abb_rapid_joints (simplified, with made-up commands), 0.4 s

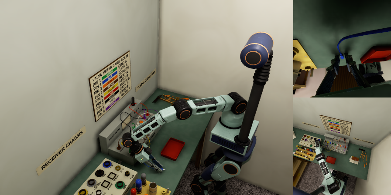R joints -53 79 -5 43 19 97 17, 295 439 24, -57 -31 -76, 47 -88 0, 23. Torso joints 380. Base. Camera -212 1305 1226, 47 -68 -56, -83 -56 0
MoveAbsJ [-52.8,78.7,-5.0,43.1,19.1,96.9,17.4], v10, fine, tool0;
g_MoveTo 22.9;
Set_torso [379.6];
Set_base [0.0,0.0,0.0];

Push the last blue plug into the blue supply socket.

MoveAbsJ [-52.7,79.3,-5.0,42.3,19.1,96.9,17.5], v10, fine, tool0;
g_MoveTo 0.0;
Set_base [-0.1,0.0,0.0];
